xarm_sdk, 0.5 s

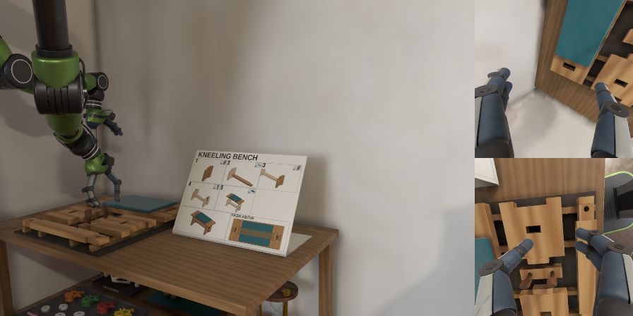R 484 28 871, -5 -26 -97, -98 17 0, 66, tips 0 -42 145, 12 41 146, -12 41 146. L 727 221 1027, 48 0 -88, -88 0 -48, 126, tips 0 75 145, 12 -74 147, -12 -74 147. Base. Camera -500 -854 1169, 91 39 -14, 39 -92 -2
right.set_servo_cartesian([484.0, 28.4, 870.9, 179.8, -15.1, -100.0])
right.set_gripper_position(442)
right.move_thumb(0.0, -41.7, 145.3)
right.move_index(11.5, 40.9, 146.3)
right.move_middle(-11.5, 40.9, 146.3)
left.set_servo_cartesian([726.6, 221.2, 1027.4, -151.5, 0.0, -90.0])
left.set_gripper_position(850)
left.move_thumb(0.0, 75.2, 145.4)
left.move_index(11.5, -74.1, 146.5)
left.move_middle(-11.5, -74.1, 146.5)
base.move(0.0, 0.0, 0.0)

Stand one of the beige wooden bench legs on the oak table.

right.set_servo_cartesian([483.9, 28.3, 827.8, 179.9, -15.1, -100.0])
right.set_gripper_position(446)
right.move_thumb(0.0, -41.9, 145.3)
right.move_index(11.5, 40.5, 146.5)
right.move_middle(-11.5, 40.5, 146.5)
left.set_servo_cartesian([727.1, 221.9, 984.4, -151.4, 0.0, -90.0])
base.move(0.1, -0.1, 0.0)
